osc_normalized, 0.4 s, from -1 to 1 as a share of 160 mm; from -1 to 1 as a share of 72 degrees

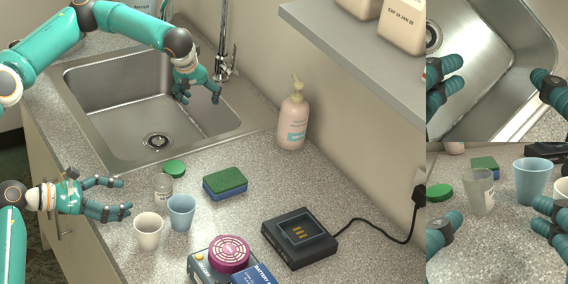R 423 130 974, 82 53 -21, 54 -84 1, 65, tips 0 -42 145, 12 41 147, -12 41 147. L 486 536 984, 16 39 -91, 99 -4 16, 63, tips 0 41 145, 12 -39 146, -12 -40 146. Camera 859 -858 2015, -18 75 -63, 96 27 5

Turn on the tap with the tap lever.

[0.000, 0.000, 0.000, 0.000, 0.000, 0.000, -0.04, 0.000, 0.000, 0.000, 0.000, 0.000, 0.000, 0.000, 0.000, 0.000, -0.052, 0.285, 0.085, 0.081, -0.018, -0.016, -0.01, 0.000, 0.000, 0.000, 0.000, 0.000, 0.000, 0.000, 0.000, 0.000]
